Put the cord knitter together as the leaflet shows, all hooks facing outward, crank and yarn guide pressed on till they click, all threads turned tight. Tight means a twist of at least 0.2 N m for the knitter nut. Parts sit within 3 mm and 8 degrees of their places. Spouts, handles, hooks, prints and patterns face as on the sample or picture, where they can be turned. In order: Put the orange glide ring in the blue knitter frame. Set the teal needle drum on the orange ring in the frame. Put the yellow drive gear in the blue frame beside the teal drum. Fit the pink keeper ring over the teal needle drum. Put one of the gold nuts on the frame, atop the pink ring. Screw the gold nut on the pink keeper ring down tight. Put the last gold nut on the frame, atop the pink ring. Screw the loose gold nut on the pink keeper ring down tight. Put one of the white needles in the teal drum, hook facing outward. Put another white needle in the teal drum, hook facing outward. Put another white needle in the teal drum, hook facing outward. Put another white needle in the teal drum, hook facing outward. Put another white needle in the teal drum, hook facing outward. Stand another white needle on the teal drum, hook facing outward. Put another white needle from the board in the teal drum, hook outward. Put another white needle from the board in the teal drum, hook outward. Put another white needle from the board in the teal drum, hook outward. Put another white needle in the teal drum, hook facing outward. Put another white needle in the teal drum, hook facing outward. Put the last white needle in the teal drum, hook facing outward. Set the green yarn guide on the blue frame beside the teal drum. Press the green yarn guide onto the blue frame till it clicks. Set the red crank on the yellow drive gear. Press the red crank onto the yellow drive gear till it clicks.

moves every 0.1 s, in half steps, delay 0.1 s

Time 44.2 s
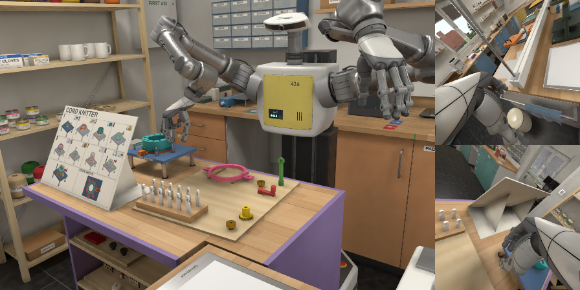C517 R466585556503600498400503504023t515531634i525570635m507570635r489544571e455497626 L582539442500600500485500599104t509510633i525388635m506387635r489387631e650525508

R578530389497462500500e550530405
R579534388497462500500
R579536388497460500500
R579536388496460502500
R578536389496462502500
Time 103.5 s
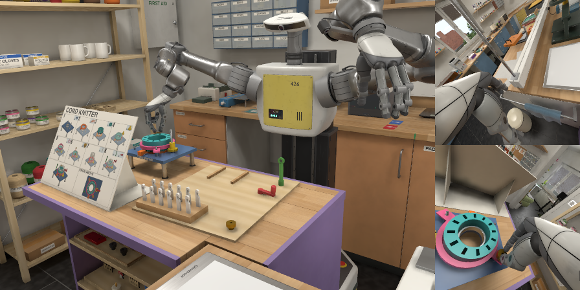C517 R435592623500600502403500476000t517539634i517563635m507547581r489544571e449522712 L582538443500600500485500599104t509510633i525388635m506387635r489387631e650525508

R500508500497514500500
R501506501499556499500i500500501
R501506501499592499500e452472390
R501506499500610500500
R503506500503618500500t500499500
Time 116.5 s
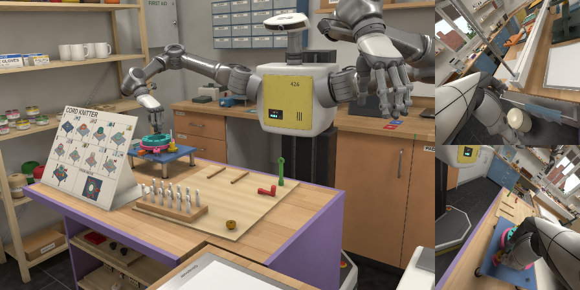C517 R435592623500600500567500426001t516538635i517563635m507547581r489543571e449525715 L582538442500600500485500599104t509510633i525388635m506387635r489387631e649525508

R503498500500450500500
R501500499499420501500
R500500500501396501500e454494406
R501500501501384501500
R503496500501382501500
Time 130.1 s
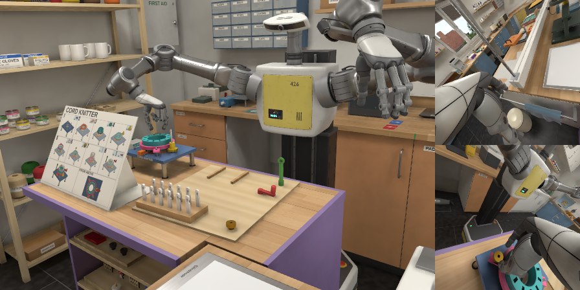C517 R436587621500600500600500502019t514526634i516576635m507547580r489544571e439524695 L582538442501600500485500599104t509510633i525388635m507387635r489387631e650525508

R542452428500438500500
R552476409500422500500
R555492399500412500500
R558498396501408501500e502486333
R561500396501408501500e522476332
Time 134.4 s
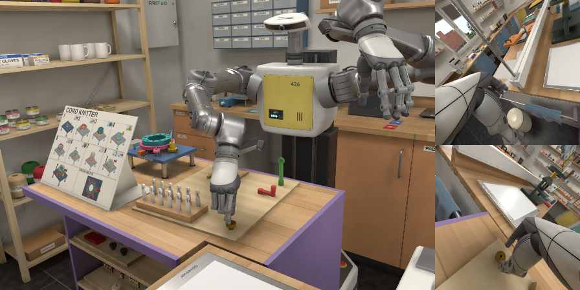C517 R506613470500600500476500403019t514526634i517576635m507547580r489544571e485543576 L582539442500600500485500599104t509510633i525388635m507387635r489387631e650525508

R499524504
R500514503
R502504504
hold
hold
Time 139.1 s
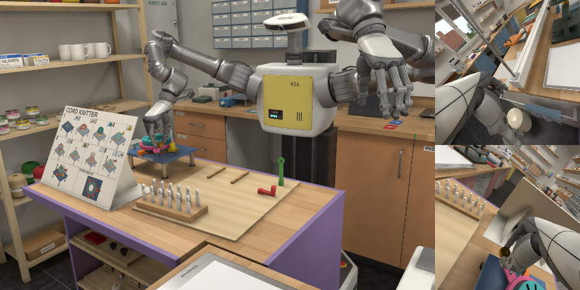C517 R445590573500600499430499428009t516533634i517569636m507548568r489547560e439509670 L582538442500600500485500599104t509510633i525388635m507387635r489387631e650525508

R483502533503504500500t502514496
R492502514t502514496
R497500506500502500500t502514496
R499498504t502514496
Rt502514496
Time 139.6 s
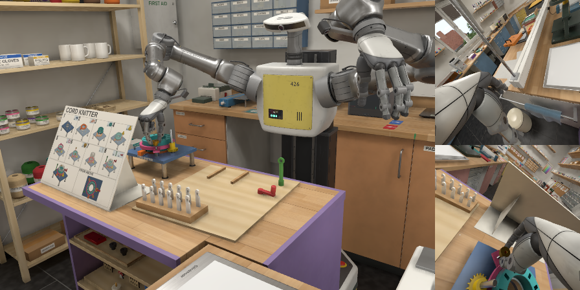C517 R440591581500600500427500431009t516533634i517569636m507548568r489547560e440511679 L582539442500600500485500599104t509510633i525388635m506387635r489387631e650525508

Rt502514496
Rt502514496
Rt502514496
Rt502514496
R503498500t502514496
R504498498t502514496
Rt502514496
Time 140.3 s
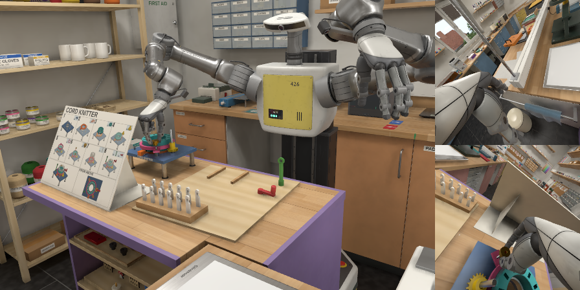C517 R440591581500600500427500432009t516533634i517569636m507548568r489547560e440512679 L582539442500600500485500599104t509510633i525388635m507387635r489387631e650525508

Rt502514496
Rt502514496
hold
R502500504
R502502507500500503500
R502506507
R502512504
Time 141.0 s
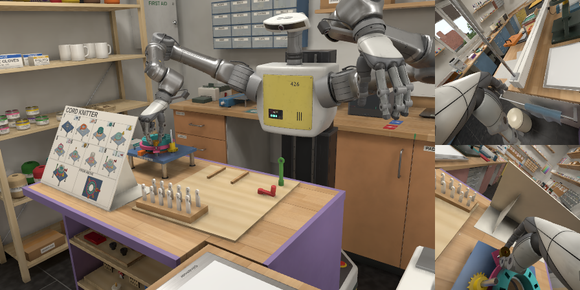C517 R440592581499600500427500432009t516533634i517569636m507548568r489547560e440512679 L582539442500600500485500599104t509510633i525388635m507387635r489387631e650525508

R501516501
R501514501
R501508501
hold
R500500503
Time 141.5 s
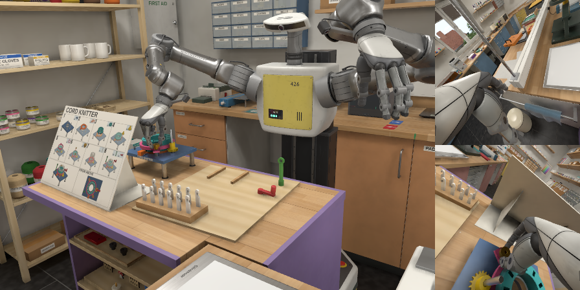C517 R440595581499600500427500432009t516533634i517569636m507548568r489547560e439512678 L582539442500600500485500599104t509510633i525388635m506387635r489387631e650525508

hold
hold
R501500501500518500500
R501500501500540500500
R501500501500560500500e503482426
R503500500500576500500
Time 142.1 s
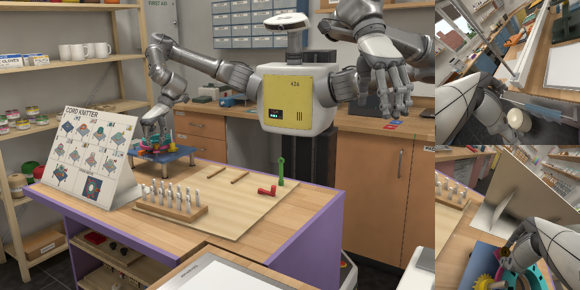C517 R440595581500600500415500447009t516533634i517569636m507548568r489547560e439512674 L582538442500600500485500599104t509510633i525388635m506387635r489387631e650525508

R503500500501586501500
R503500500501588501500
R503500500501586501500e510496403
R503500500501584501500
R503500500501568501500
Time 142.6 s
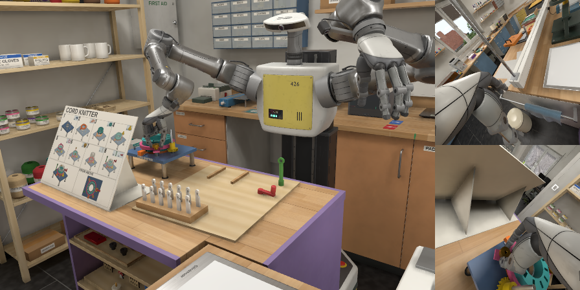C517 R440595581500600500403500522009t516533634i517569636m507548568r489547560e440508652 L582539442500600500485500599104t509510633i525388635m507387635r489387631e650525508

R500500500500550500500
R500500500500528500500
hold
hold
hold
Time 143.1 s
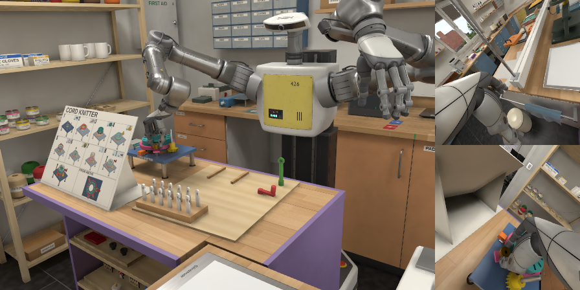C517 R441595581499600501414499551009t516533634i517569636m507548568r489547560e441510642 L582538442500600500485500599104t509510633i525388635m507387635r489387631e650525508

Rt501507498i501492498
Rt500499500i500499500
Ri500501500
hold
Rt500499500i500501500
hold
Rt499495500i500504500m500500501r500500501
Ri500504499m500499506r500498505
Ri500502500r500499505
Rt500499500m500500507r500499506
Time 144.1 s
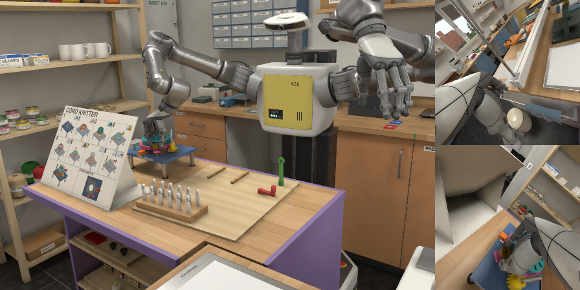C517 R441595581499600501414499551017t515528634i517575636m507548570r489546562e441510642 L582539442500600500485500599104t509510633i525388635m507387635r489387631e650525508

R500494503m500500506r500499505
R500488503m500500505r500498505
R500482503
R500478503m500500502r500499502
R500482503
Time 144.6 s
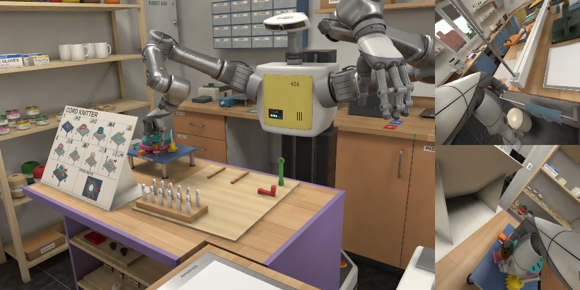C517 R441593581499600501414499551018t515527634i517575636m507547579r489544570e442509643 L582539442500600500485500599104t509510633i525388635m506387635r489387631e650525508

R500490503
hold
hold
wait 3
R502500504
hold
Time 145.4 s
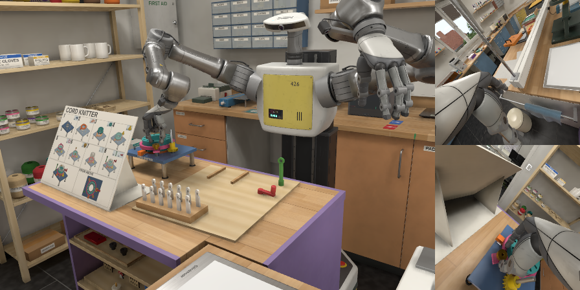C517 R440591581499600501414499551018t515527634i517575636m507547580r489543571e442508644 L582539442500600500485500599104t509510633i525388635m506387635r489387631e650525508

hold
hold
R500498503500480500500t501504500i500495500
R499498501500456500500t501507500i500491500e500492527
R499498501500430500500t502510500i500493499
R500498503499412499500t501504500i500493499
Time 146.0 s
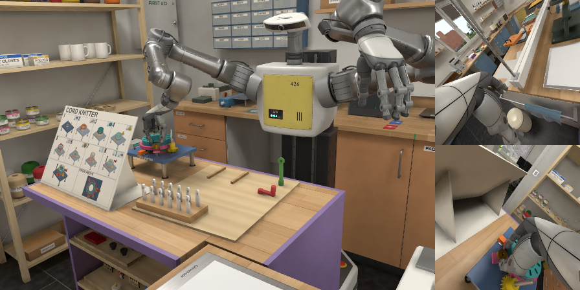C517 R440591581499600501407499537012t515530634i517571636m507547580r489543571e442507647 L582539442500600500485500599104t509510633i525388635m507387635r489387631e650525508

R499496504499404499500t500504500i500495500
R497498503499402499500t500502499i500498499e491512598
R499498501499402499500t501512497i502489497m500500498r500500498
R499498501499402499500t500502500i500499500m499500500r500500501
R497498503499404499500t500504499i501496499m500500499r499500500
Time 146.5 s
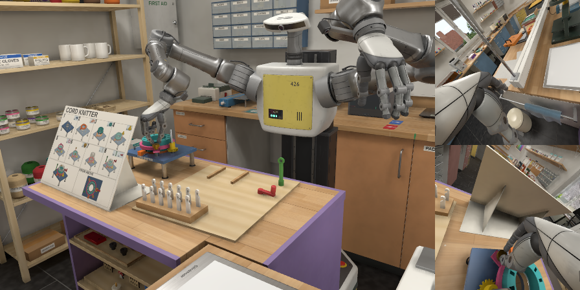C517 R440591581500600501412500453000t517539633i517561634m507547580r489543571e440509671 L582538442500600500485500599104t509510633i525388635m507387635r489387631e650525508

R499498501497408497500t499495502i499505502m500500501r500500501
R499498501497424497500t499497501i499503501
R496500502496448499500
R497506500496476499500
R500510500499502499500e498498493
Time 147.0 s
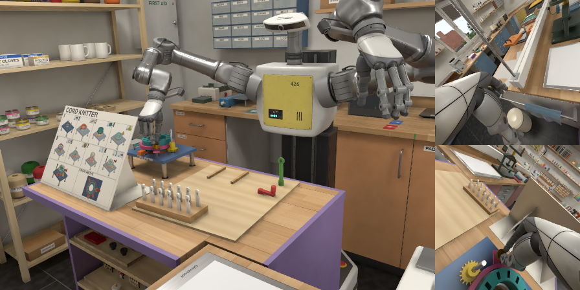C517 R440591581499600501467501406000t517538634i517562635m507547580r489543571e439517687 L582538442500600500485500599104t509510633i525388635m506387635r489387631e650525508

R503508503500536497500e500482476
R503508503501566499500i500502501
R503508503500590500500
R501508501501608501500
R499508501501618501500e501468375
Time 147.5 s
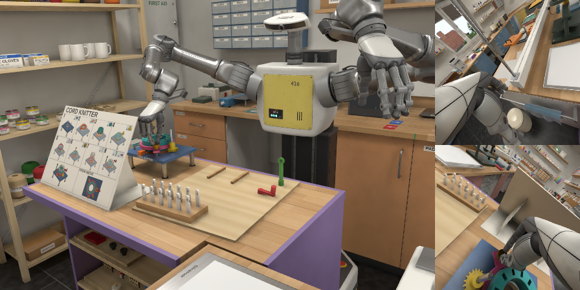C517 R440592581501600500433500426000t517538634i517562635m507547580r489543571e439513681 L582538442500600500485500599104t509510633i525388635m507387635r489387631e650525508

R499508501501622501500i499503500e507472362
R500506503501620501500e512484366
R500506503503620500500i499504501
R500506503503622500500
R502506504504622501500t500504499i500499500
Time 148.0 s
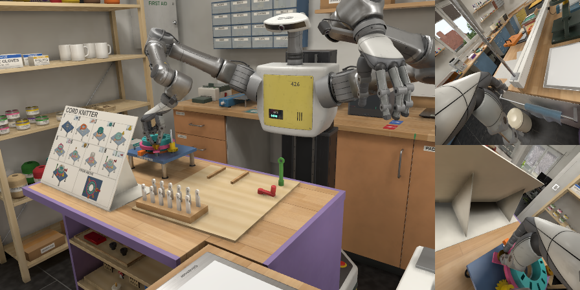C517 R440592581501600499403501526000t517538634i517562635m507547580r489543571e441507651 L582539442500600500485500599104t509510633i525388635m506387635r489387631e649525508

R502506504503620500500t501508498i501494498m500500497r500500498e507528422
R502506504503620500500t501510497i502492497r500500497e507524439
R503506503501612501500t501509497i501493497m500500496r500500497e507518454
R501506501501598501500t501508498i501494498m500500497r500500497
R501502501500570500500t500508498i500493498m500500497r500500497
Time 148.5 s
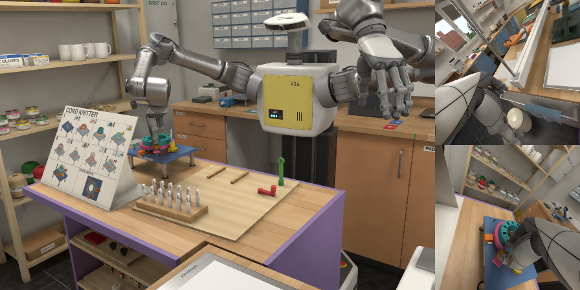C517 R440592581500600500478500598000t517540634i518562635m507547577r489543568e443512634 L582539442500600500485500599104t509510633i525388635m507387635r489387631e650525508

R500494503500534500500t501511496i502489496m500500497r500500497
R500490503t501510496m500500497r500501497
Rt500508497i501491497m500500497r500501497
Rt500504499i500497499m500500497r500501497
Rt500504499i500496499m500500497r500501498
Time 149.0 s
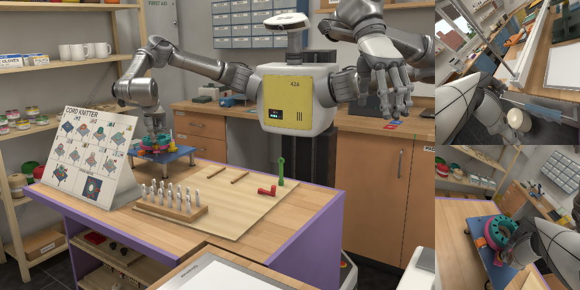C517 R440591581500600501510499600000t518545632i519557633m507548572r489544564e442514634 L582539442500600500485500599104t509510633i525388635m507387635r489387631e650525508

Rt500506498r500501499
R501500501500488500500t499494502i499505502m500499505r500499506
R501500501499464499500
R501498501499436499500r500499506e511478497
R500498503499408501500m500500502r500500505
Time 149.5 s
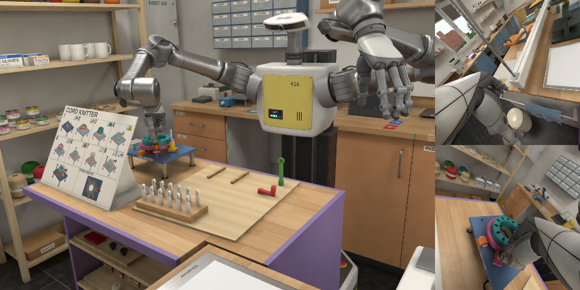C517 R440591581501600500497500600000t517541634i517561635m507547574r489544566e442513634 L582539442500600500485500599104t509510633i525388635m507387635r489387631e650525508

R500496503499390501500m500500502
R500496503500410500500m500500502r500500502
R500498503500458500500m500500502
Rm500500502
Rm500500502
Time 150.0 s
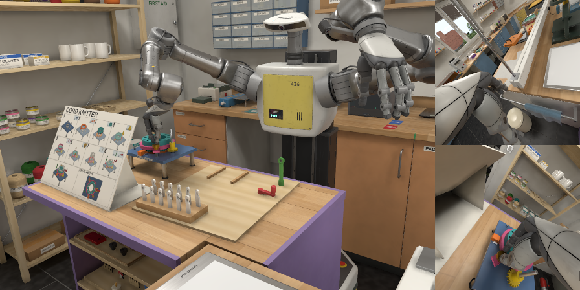C517 R440591581501600500431501572000t517539635i517562635m507547577r489544571e443507639 L582538442500600500485500599104t509510633i525388635m506387635r489387631e650525508

R501500501500500500500m500500502
hold
R500498503499500501500
hold
R500500503
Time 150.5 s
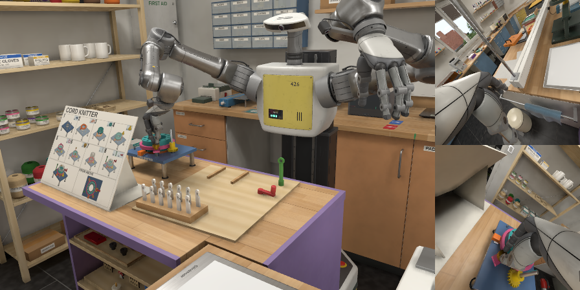C517 R440591580500600500431500572000t517539635i517562635m507547580r489544571e443507639 L582539442500600500485500599104t509510633i525388635m507387635r489387631e650525508

hold
hold
R500498503500476500500
R500498503500448500500
R500498503500418500500
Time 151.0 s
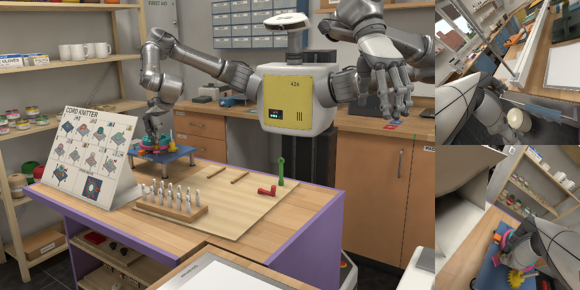C517 R440591580500600500426500567000t517539635i517562635m507547580r489544571e443507640 L582539442500600500485500599104t509510633i525388635m506387635r489387631e650525508

R500498503500396500500e490490573
R500498503500386500500
R502498504497384500500
R500498503497384500500e489522621
R499498504499384499500
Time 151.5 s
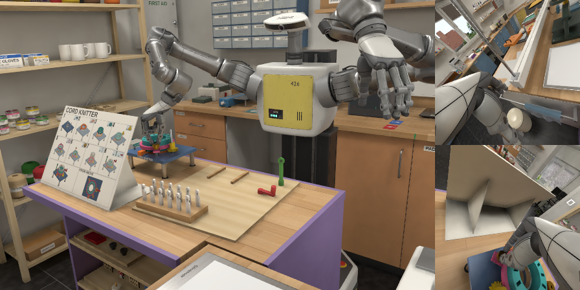C517 R440591580500600501402500481000t517539635i517562635m507547580r489544571e440506662 L582539442500600500485500599104t509510633i525388635m506387635r489387631e650525508

R500498503499394499500
R500498503497404497500
R500500503497420497500
R496502502496444499500e498522528
R497506500496472499500
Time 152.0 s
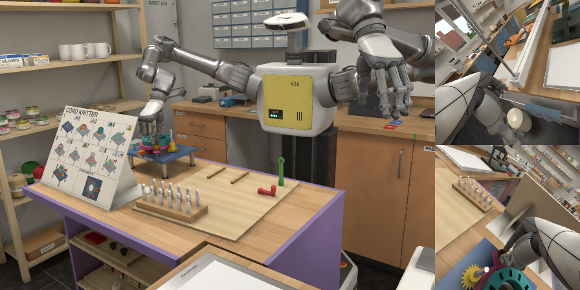C517 R440591581500600502457501410000t517539635i517562635m507547580r489544571e440515686 L582538442500600500485500599104t509510633i525388635m507387635r489387631e650525508

R500508500499498499500
R503508503499530499500
R503508503501560499500
R503508503501582499500i500501501e500468438
R501508501500600500500t500499500e501462408
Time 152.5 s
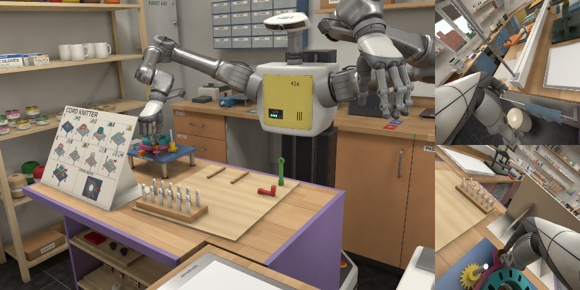C517 R440592581500600500449500414000t517539634i517562635m507547580r489544571e440514685 L582538442500600500485500599104t509510633i525388635m507387635r489387631e650525508

R500508503501614501500e501466384
R499508501501618501500e506472367
R500508503501620501500i499503500e510482365
R500508503503620500500e512496372
R502508504503620500500e512510383
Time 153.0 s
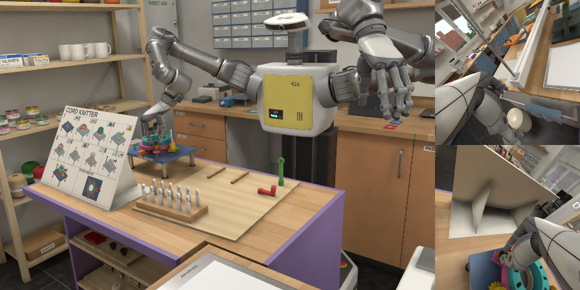C517 R440592580500600499400500496000t516538634i518561635m507547580r489544571e441506658 L582539442500600500485500599104t509510633i525388635m507387635r489387631e650525508

R502508504503618500500i499504501e510520401
R502508504503618500500e507530419
R502508504503620500500e502538436
R500508503503616500500e495540455
R500506503500602500500
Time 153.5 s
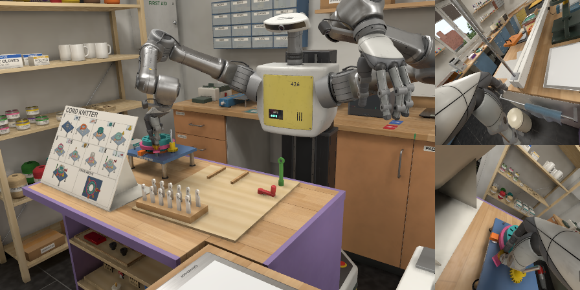C517 R440592581500600500451500587000t517539634i517563635m507547580r489544571e443510636 L582539442500600500485500599104t509510633i525388635m507387635r489387631e650525508

R500506503500582500500
R502500504500550500500t500498500
R500494503500520500500
R501492501
Rt500501500i500499500
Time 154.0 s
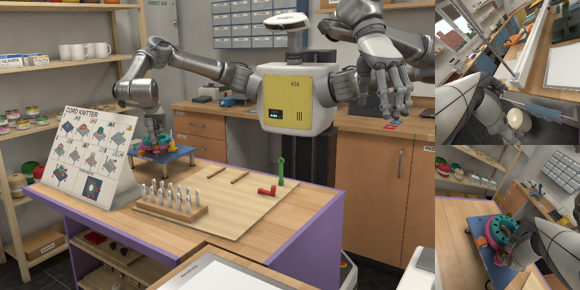C517 R440592581500600500509500600001t516538634i517564636m507547580r489544571e442515634 L582539442500600500485500599104t509510633i525388635m507387635r489387631e650525508

hold
hold
R500500503500476500500i500499500
R500500503500448500500
R500498503500418500500e511474502
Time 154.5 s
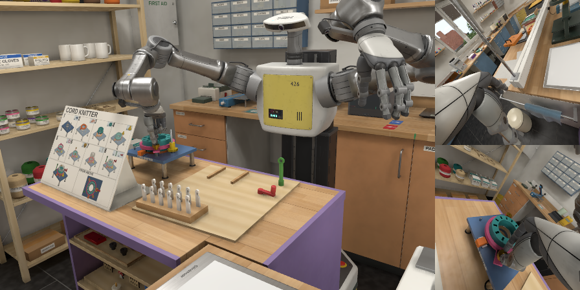C517 R440591581500600500503500600000t517539634i517563636m507547580r489544571e442514634 L582538442500600500485500599104t509510633i525388635m506387635r489387631e650525508

R500496503500396500500
R502496504499386501500
R500498503499384501500
R499498501500384500500e495478564
R499498501500384500500
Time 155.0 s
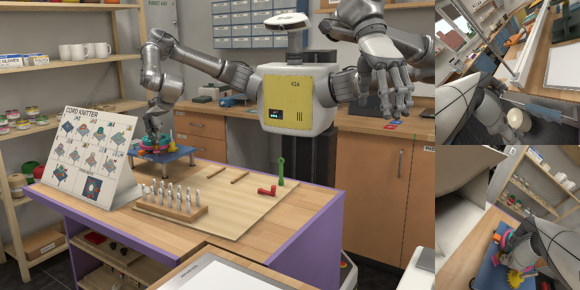C517 R440591581500600500421500562000t517539634i517563636m507547580r489544571e443507642 L582539442500600500485500599104t509510633i525388635m506387635r489387631e650525508

R500498503499384499500
R502498504499384499500e486510612
R499498504497384500500
R499498504497386500500
R499500504499396499500
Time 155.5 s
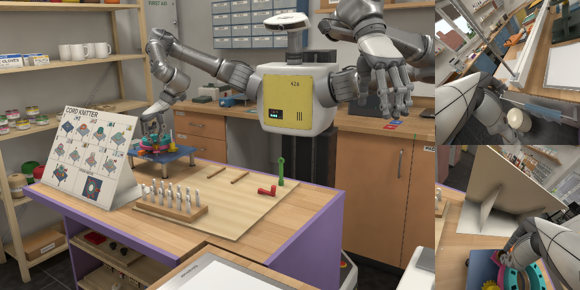C517 R440591580500600501409501459000t517539634i517563636m507547580r489544571e440508669 L582538442500600500485500599104t509510633i525388635m507387635r489387631e650525508

R500500503497404497500
R499500501496422496500e502526551
R496502502497446497500
R497504500496474499500
R500508500497500497500
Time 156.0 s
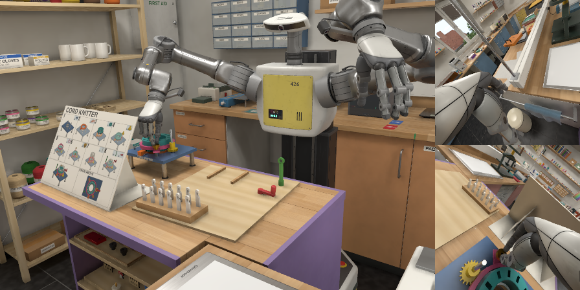C517 R439592581499600501466501406000t517539634i517563636m507547580r489544571e440515687 L582538442500600500485500599104t509510633i525388635m506387635r489387631e650525508

R503508503500530497500
R503510503501562499500
R500510503501584499500i500501500
R500508503501600499500
R500508503501612501500i500502500e501464384
